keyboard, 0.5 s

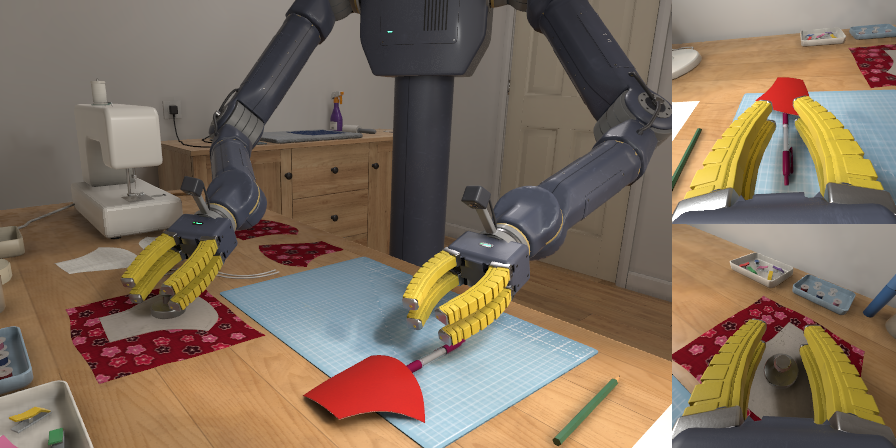R -250 268 633, -34 36 -87, -93 0 36, 47. L 106 253 523, -70 31 -65, -68 0 73, 25. Camera 311, 0 26 97, 100 0 0

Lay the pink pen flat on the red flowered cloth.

R> d1 r18 w3 i1 l1 x1 L> f1 x1
